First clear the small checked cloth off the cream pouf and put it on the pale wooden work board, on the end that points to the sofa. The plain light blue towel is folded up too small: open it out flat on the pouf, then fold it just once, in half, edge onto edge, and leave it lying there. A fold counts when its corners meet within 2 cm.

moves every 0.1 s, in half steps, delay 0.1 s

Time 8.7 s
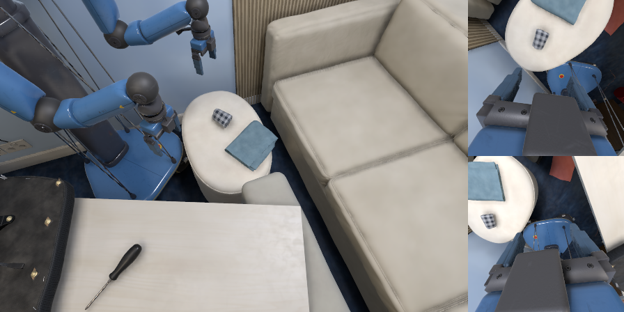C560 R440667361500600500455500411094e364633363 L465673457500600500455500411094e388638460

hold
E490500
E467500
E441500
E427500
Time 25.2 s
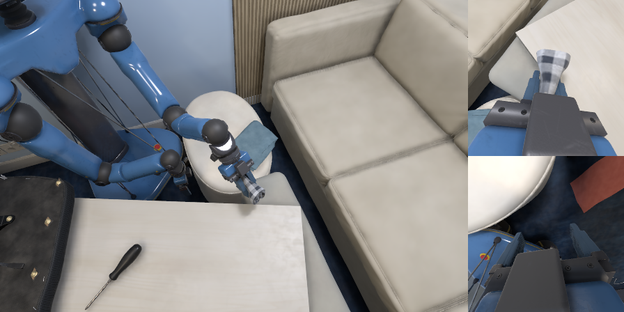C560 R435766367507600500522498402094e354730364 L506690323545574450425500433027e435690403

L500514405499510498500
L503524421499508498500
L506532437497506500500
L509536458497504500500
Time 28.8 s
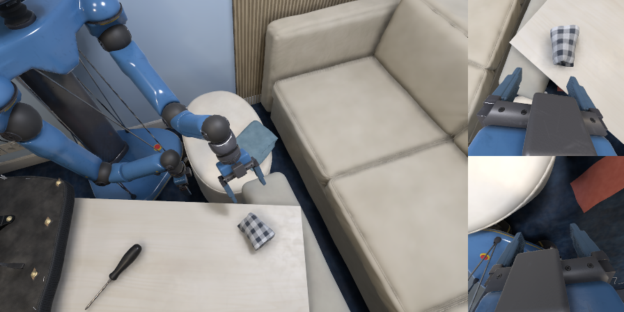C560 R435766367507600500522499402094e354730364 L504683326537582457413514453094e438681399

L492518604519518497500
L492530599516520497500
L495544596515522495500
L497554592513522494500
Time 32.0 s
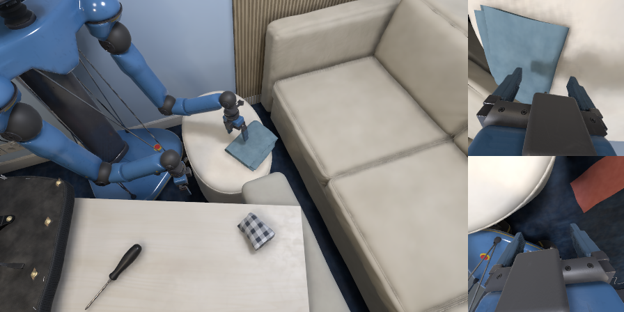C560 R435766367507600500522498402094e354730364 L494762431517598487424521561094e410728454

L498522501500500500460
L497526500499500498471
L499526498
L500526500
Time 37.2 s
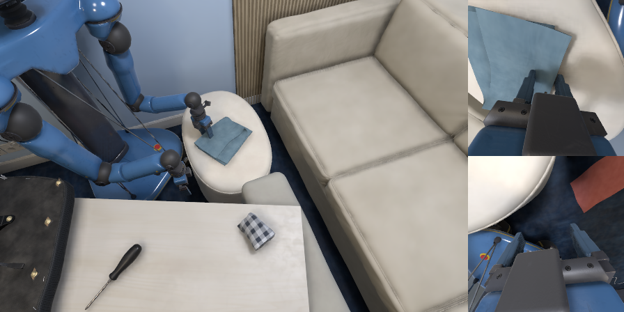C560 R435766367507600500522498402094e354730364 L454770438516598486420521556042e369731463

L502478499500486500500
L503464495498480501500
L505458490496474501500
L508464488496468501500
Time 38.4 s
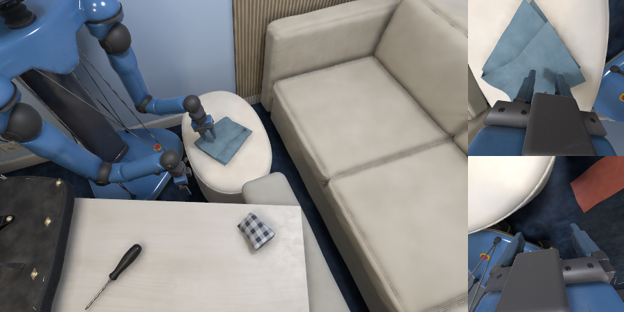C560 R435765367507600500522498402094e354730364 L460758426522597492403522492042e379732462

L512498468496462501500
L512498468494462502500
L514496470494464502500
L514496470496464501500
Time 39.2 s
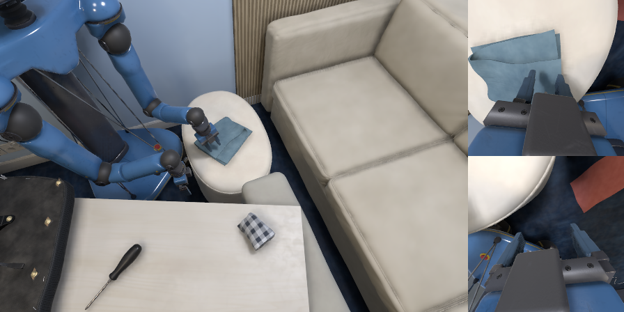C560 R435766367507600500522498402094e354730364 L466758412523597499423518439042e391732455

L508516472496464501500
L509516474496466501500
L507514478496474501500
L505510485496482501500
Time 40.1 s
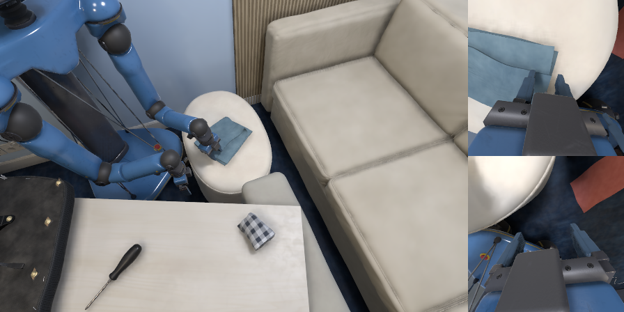C560 R435766367507600500522498402094e354730364 L468763404522598502447514417042e396731450

L495510497503502497500
L493520498504502499500
L493526498504502499500
L495522497
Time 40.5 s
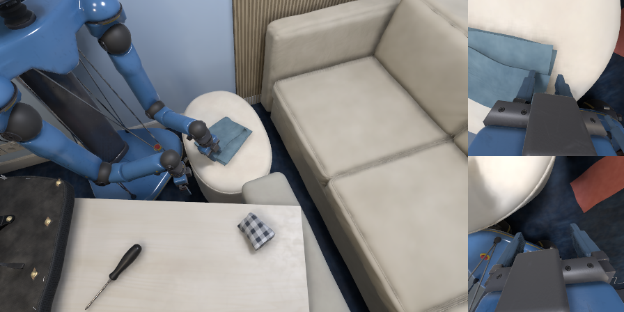C560 R435766367507600500522498402094e354730364 L467765404523597504446516417042e395731450

L499514498
L500506500
hold
hold
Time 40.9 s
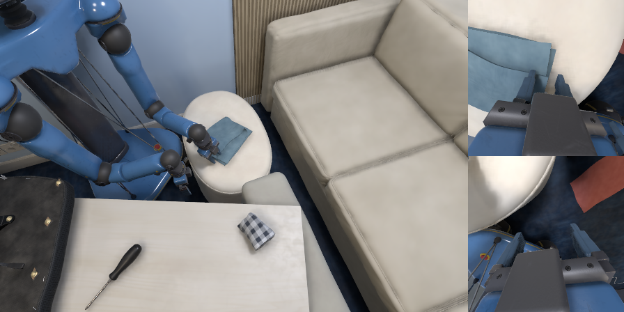C560 R435765367507600500522498402094e354730364 L467769404523597505446517418042e394731451

R500500500500500500460 L500500500500500500460
R500500500500500500460 L500500500500500500460
R500500500500500500460 L500500500500500500460
L500500500499500498466
hold
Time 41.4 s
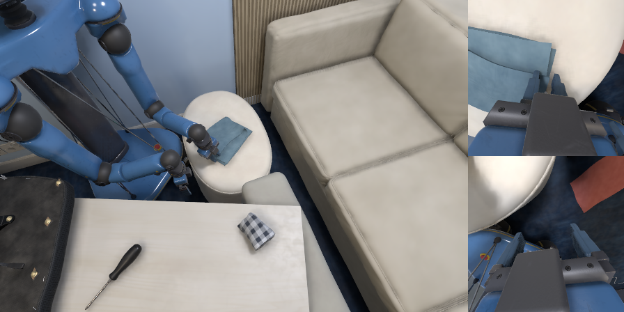C560 R435766367507600500522498402094e354730364 L467769404524597505446517418020e394731451

R500498500500500500462 L500500500500500500500
hold
R500500500
hold
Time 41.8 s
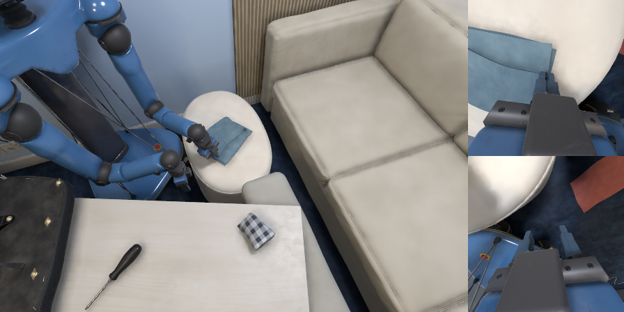C560 R435765367507600500522498402053e354730364 L467769404524597505446518418006e394731451

hold
hold
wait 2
R503500500500496500500 L498496501
R506498500500494500500 L497490503
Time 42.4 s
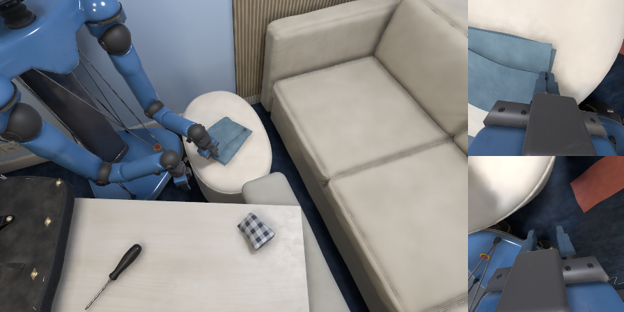C560 R435766367507600500522498403042e354730364 L467768404524597505446518418006e394731451

R513496502500490503500 L492480509498502501500
R521496503500484503500 L490468519497504500500
R533496508498478501500 L485458531492506497500
R547494515498472501500 L480456541488506495500
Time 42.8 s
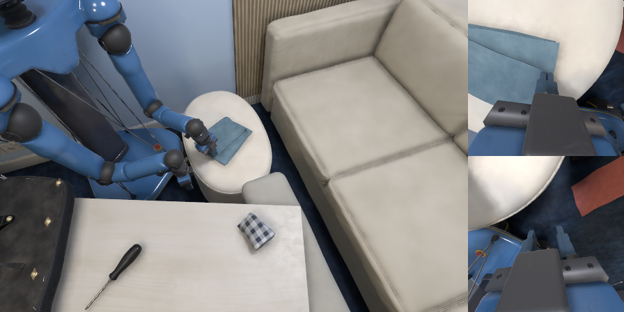C560 R439765367506600500532499405042e358729364 L465763407525597502444516419003e392732452

R559492523500468503500 L475456551485510492500
R569492531500468503500 L473462555484512490500
R571494539500466503500 L475468553485512489500
R570498548501466504500 L476474549489510491500
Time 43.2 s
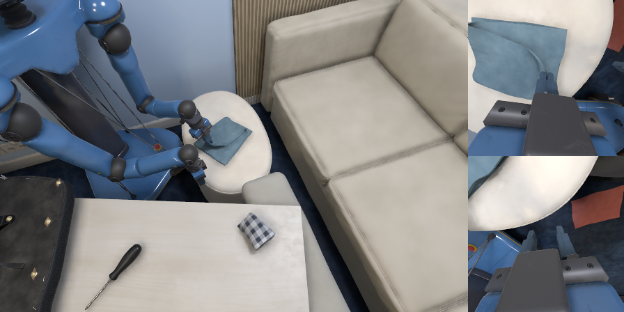C560 R452764373503600501554499416042e371725366 L460754418531594489439510421003e381732461

R567500556501468504500 L480480541495508491500
R563502562501470504500 L485484534499506490500
R562504566504470505500 L486488530501504492500
R559504565504470505500 L488490529502504493500
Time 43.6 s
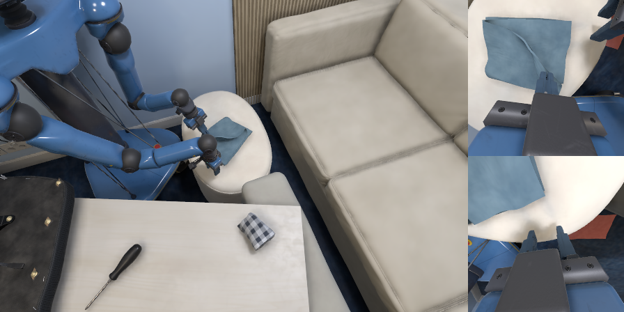C560 R467764386498600502573503432042e387715371 L456749427537592484436512425003e370731466

R551502556503474503500 L491490523503504495500
R541500544503480503500 L493492519502502496500
R529502531503486503500 L495494512502502496500
R517502520501492502500 L497496508
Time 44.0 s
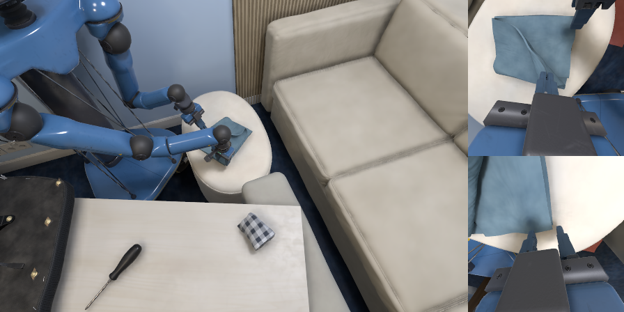C560 R477765397494600504584507446042e402702378 L454748432540590484435516426003e364730468

R508500509502496499500
hold
R500500500500500500500
hold
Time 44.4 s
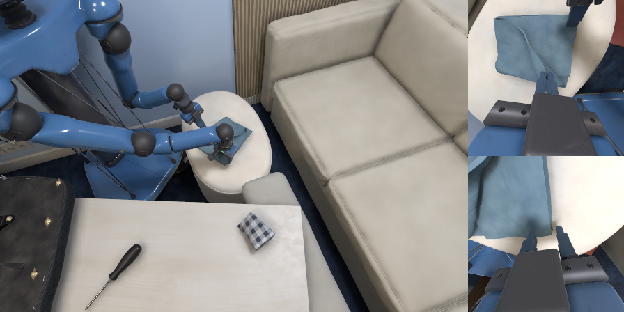C560 R479765399494600504585507449042e405698379 L453747432540590484434517426003e363730468

hold
hold
R497504497
R496510495
R496520493500502500500
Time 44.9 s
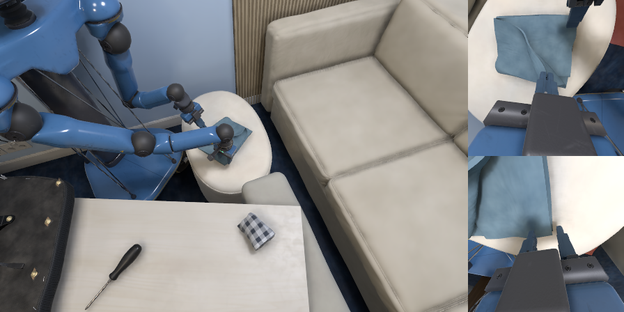C560 R478766399494600504585507448042e405698379 L453747432540590484434517426003e363730468

R496524493
R496520493500502500500
R496514495
hold
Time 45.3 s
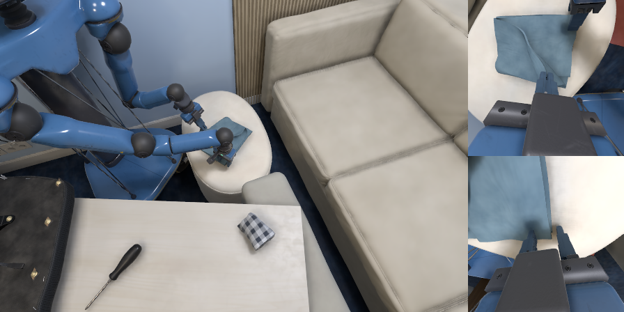C560 R478770398494600504585508447042e404698379 L453747432540590484434517426003e363730468

R499502498
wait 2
R498500501496500493500
R498500501492500488500
R498500501
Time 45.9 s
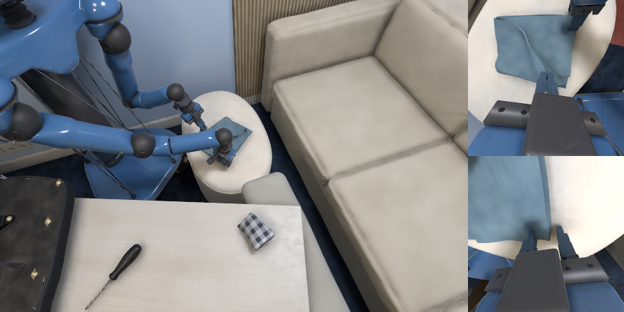C560 R478771398496600503585505447042e403700378 L453747432540590484434517426003e363730468

hold
hold
R500500500500500500460
R500500500500500500460
R500500500500500500460
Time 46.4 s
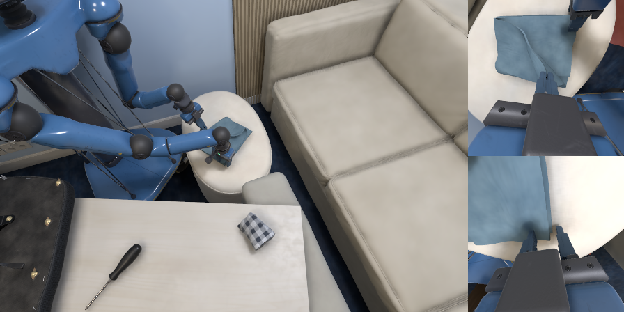C560 R477771398499600501585501447042e401702379 L453747432540590484434517426003e363730468

hold
hold
R500500500499500498467
hold
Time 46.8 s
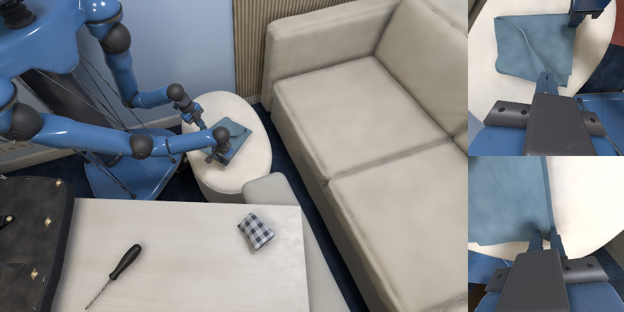C560 R477770398499600501585502447013e401702379 L453747432540590484434517426003e363730468

hold
hold
L500500500
hold
R505496496499498496500
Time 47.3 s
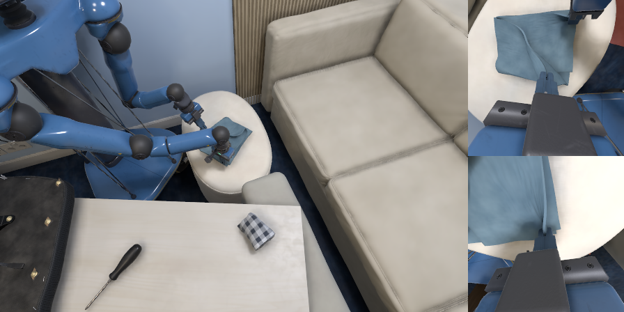C560 R477770398499600501585501447003e400703379 L453747433541590484434517426003e363730468

R508486493501496492500
R512468492503494482500
R516450491505492475500
R516444491503490473500
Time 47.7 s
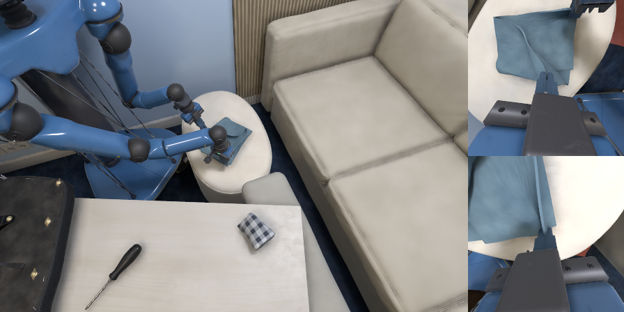C560 R479765397509600502586493450003e397706378 L453747432540590484434517427003e363730468

R516446491502492475500
R512460492502494480500
R506474495502494487500
R503488497502498493500
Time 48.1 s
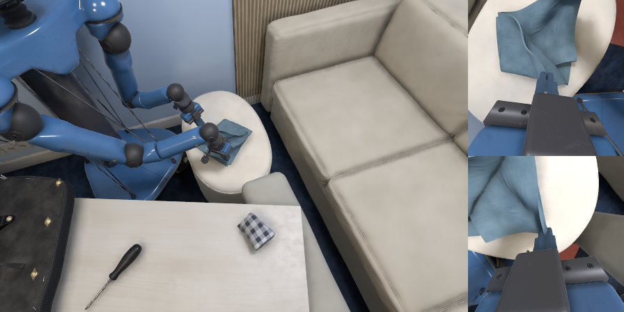C560 R482755395525597505587480455003e391712375 L453747433540590484434517426003e363730468

hold
hold
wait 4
R500496500 L500496500
R500484500e501486502 L500486500e498486501
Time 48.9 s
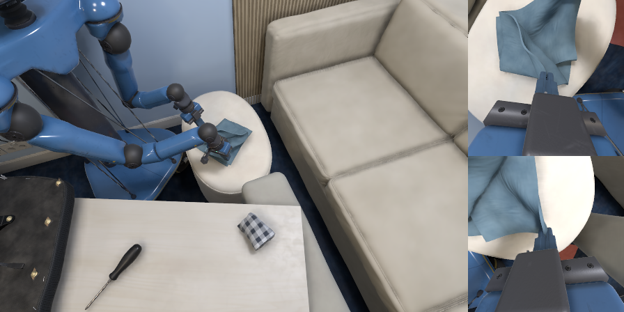C560 R482754395527596506587479455003e390713375 L453747433540590484434517426003e363730468

R500470500e500470500 L500472500e496470501
R500458500e500460500 L499460498e497458500
R500450500e501456502 L499450498e502458499
R500448500e501456502 L500446500e503458497
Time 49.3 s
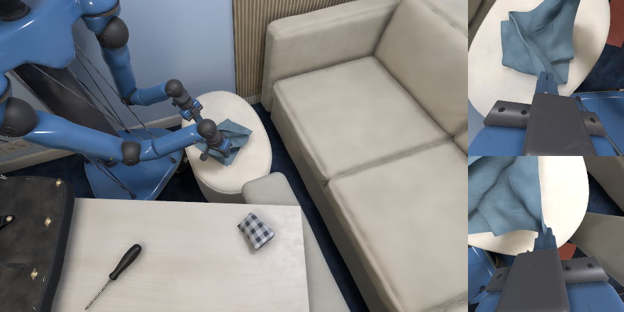C560 R482747395527596506587479455003e390707375 L453740432540590484434517426003e363724468

R500452500e501456502 L500452500e502458499
R500456500e500458500 L500456500e500458500
R500460500e500458500 L500458500e497458500
R500458500e500458500 L500458500e497458500
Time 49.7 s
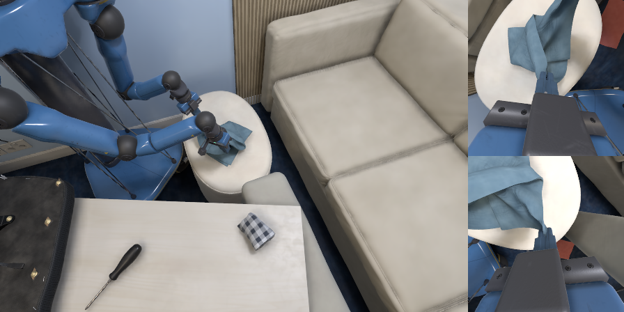C560 R483736395527596506587479455003e390698375 L453729432541590484434517426003e364715468

R500458500e500458500 L500460500e496458501
R500456500e500458500 L500458500e497458500
R500462500e498460501 L498460501e496456501
R500472500e497462500 L500472500e490458503
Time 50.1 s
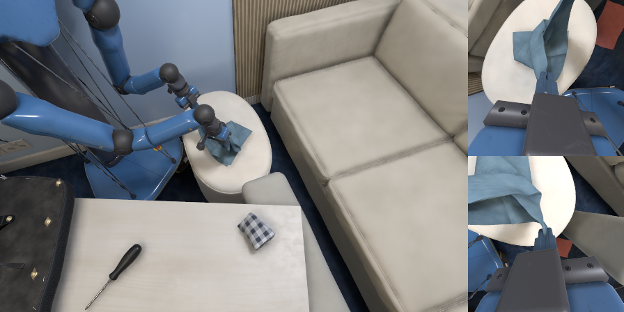C560 R483727395527596506587479455003e390688375 L453720432541590484434517426003e363705468

L500488500
R500496500
hold
hold
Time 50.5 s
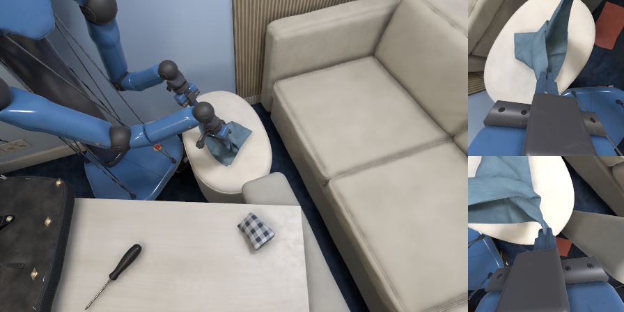C560 R483724395527596506587479455003e390683375 L453718433540590484434517426003e362700468

hold
hold
hold
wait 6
R504494499497498497500 L507494505500504497500
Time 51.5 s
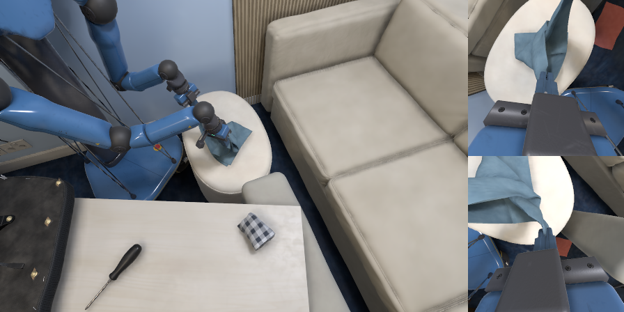C560 R483724395527596506587479455003e390683375 L453718432540590484434517426003e363700468

R511490501498496494500 L517490514503508495500
R523482502498492491500 L531482526508510493500
R533474501497490487500 L545476538511514491500
R544464502494486481500 L563468549512520487500
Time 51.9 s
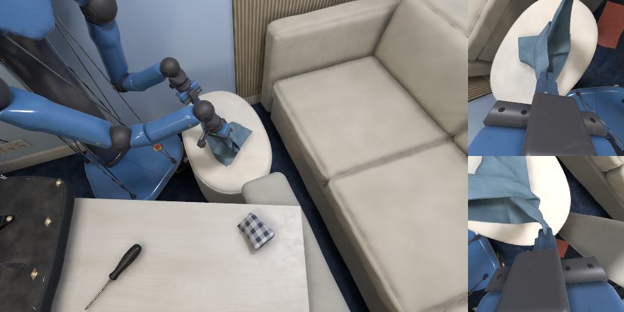C560 R485722395530595506587475458003e391682375 L457715436542589484431520430003e365700465

R552458503493484477500 L572462557515524484500
R555454503493482477500 L576458561517526483500
R555454503493482477500 L577458563517528483500
R554456504493484477500 L574460565520526483500
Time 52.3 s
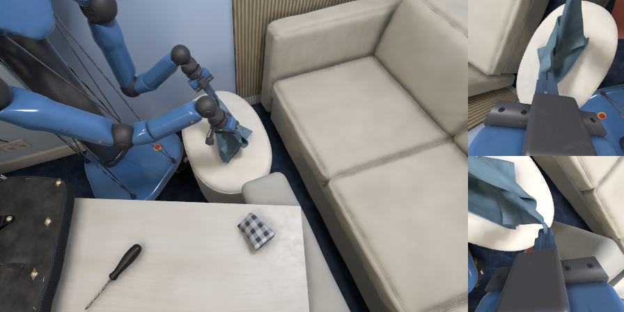C560 R496714395544590506587460470003e394680376 L472708447549586485423535446003e377702460

R552458505493486477500 L570464569521524485500
R551460504495486478500 L561468574524522485500
R548462504493488480500 L556470578526520488500
R545464506492490481500 L553472581529516488500
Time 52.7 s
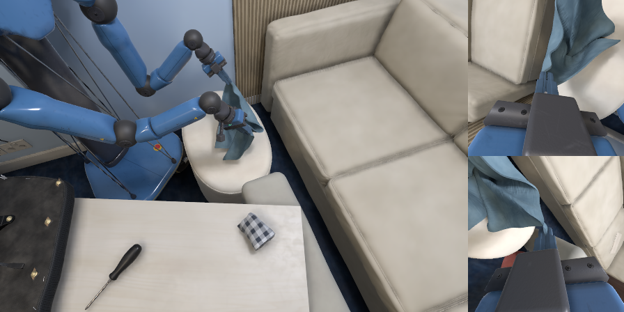C560 R508705396557582508581445482003e398676376 L488700463556582488420550468003e393702461

R543468508493490482500 L550474583529516488500
R544466505493490482500 L548474583529516488500
R544466505493490482500 L548474583532516488500
R543466508493490482500 L548474583532516488500
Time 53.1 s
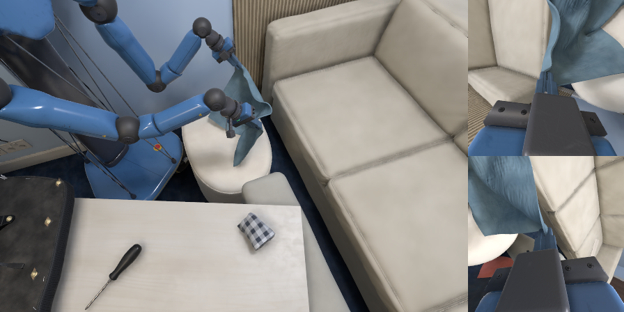C560 R518697398567574508574433492003e402672377 L499694481562578497422562490003e404700466

R543466508493490482500 L549474585529518488500
R542466506493490482500 L548474583529518488500
R541468505493490482500 L546474579529516488500
R535472504494490484500 L539478567526514491500
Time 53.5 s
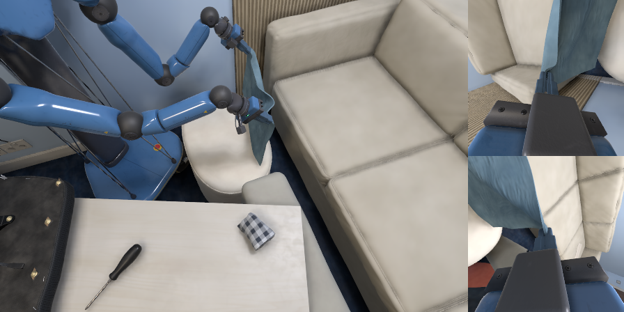C560 R528690399575565510565424501003e406666378 L510689499569572505428567516003e413697472

R528476505495492488500 L533482554520510493500
R518484503496496493500 L523486539513508494500
R513488502498498494500 L512490524509506495500
R504496502499498496500
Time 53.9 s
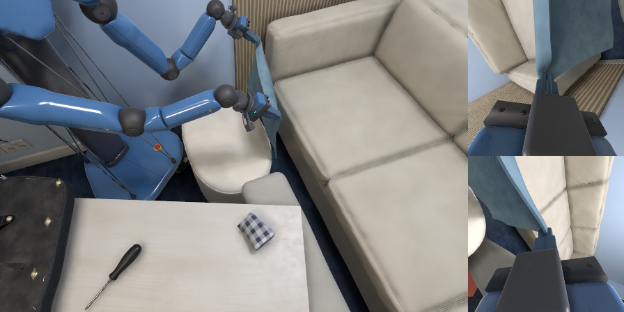C560 R534685400580558512558419508003e409662378 L518685512573567510434567532003e418694478

hold
hold
L500498500
hold
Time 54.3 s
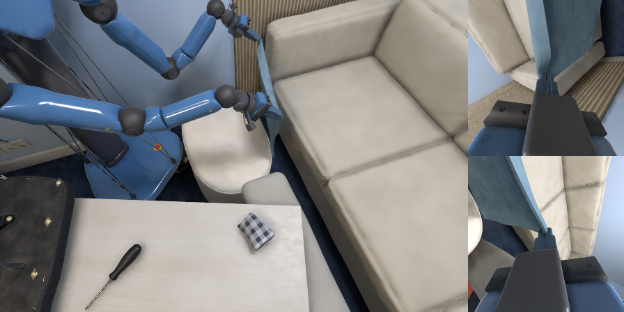C560 R535685400581557512556418509003e409662378 L518684513574566510435568534003e418694478

hold
hold
hold
R500498500
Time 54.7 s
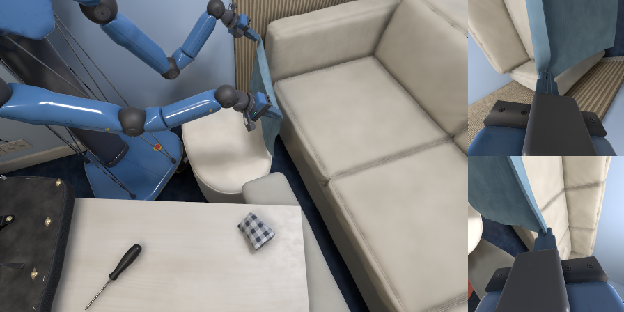C560 R535685400581557512557418509003e409662378 L519684513574566510435568534003e418694478

hold
hold
hold
hold
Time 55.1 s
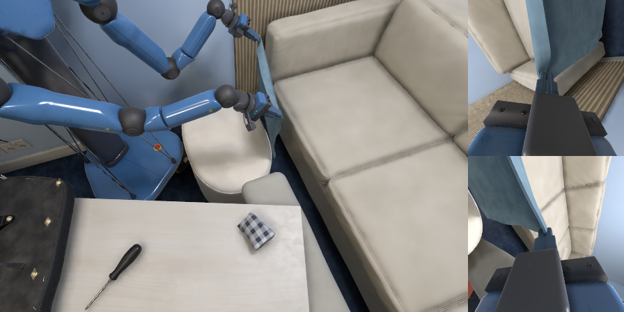C560 R535685400581557512557418509003e410662378 L519684513574566510435568534003e418694478

hold
hold
hold
hold
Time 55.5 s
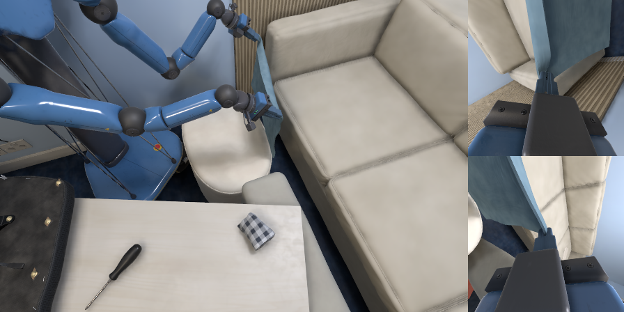C560 R535685400581557512557418509003e410662378 L519684513574566510435568534003e418694478

hold
hold
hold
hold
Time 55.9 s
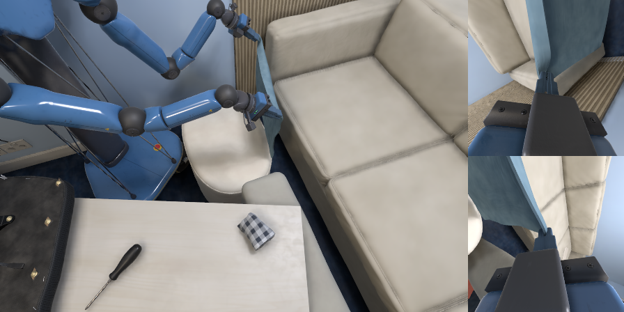C560 R535685400581557512557418509003e410662378 L519684513574566510435568534003e418694478

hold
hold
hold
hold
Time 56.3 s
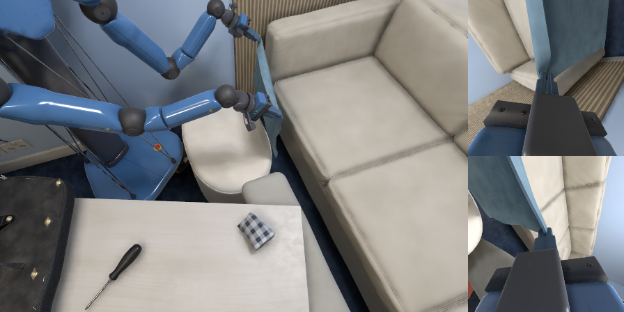C560 R535685400581557512557418509003e410662378 L519684513574566510435568534003e418694478

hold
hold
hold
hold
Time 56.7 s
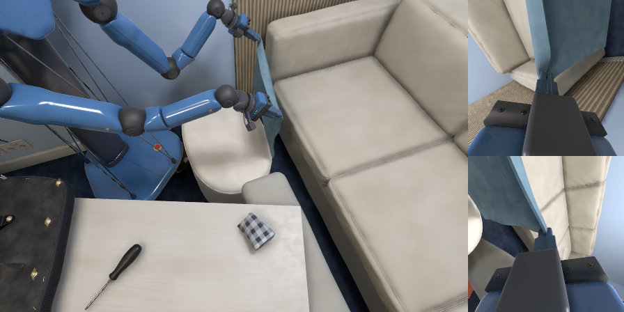C560 R535685400581557512557418509003e410662378 L519684513574566510435568534003e418694478

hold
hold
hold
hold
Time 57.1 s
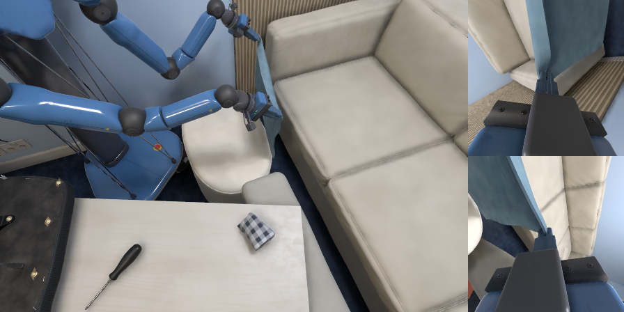C560 R535685400581557512557418509003e410662378 L519684513574566510435568534003e418694478

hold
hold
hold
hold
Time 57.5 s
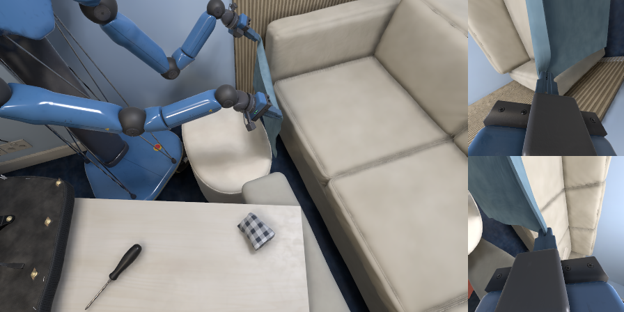C560 R535685400581557512557418509003e410662378 L519684513574566510435568534003e418694478

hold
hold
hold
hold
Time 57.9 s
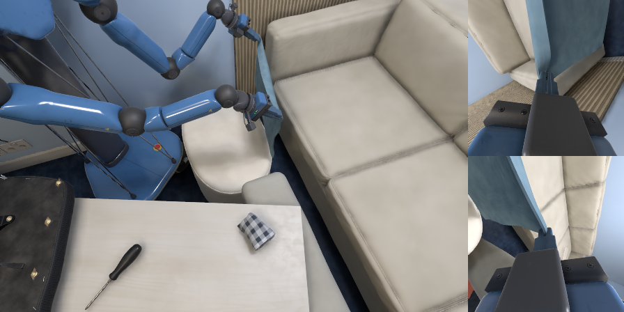C560 R535685400581557512557418509003e410662378 L519684513574566510435568534003e418694478

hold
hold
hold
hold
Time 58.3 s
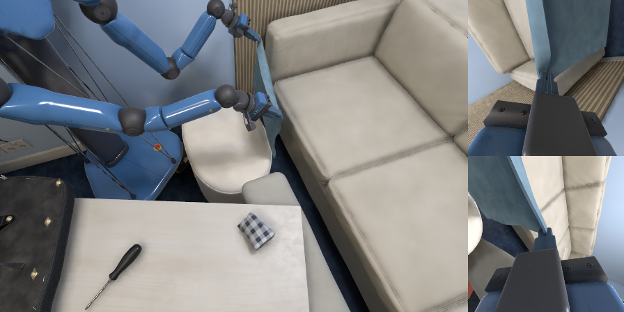C560 R535685400581557512557418509003e410662378 L519684513574566510435568534003e418694478

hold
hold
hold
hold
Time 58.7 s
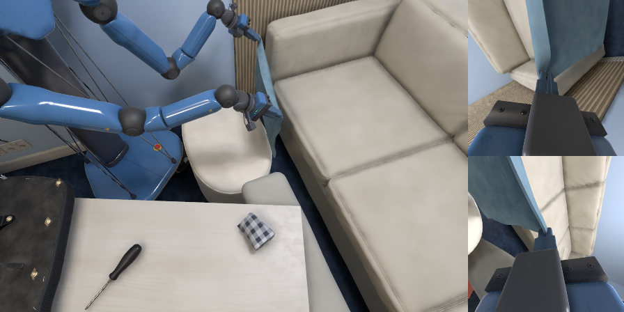C560 R535685400581557512557418509003e410662378 L519684513574566510435568534003e418694478

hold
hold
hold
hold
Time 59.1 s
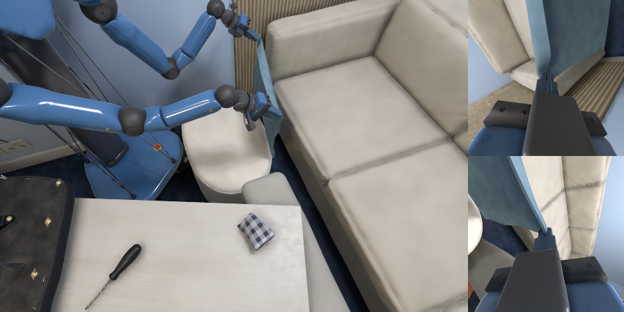C560 R535685400581557512557418509003e410662378 L519684513574566510435568534003e418694478

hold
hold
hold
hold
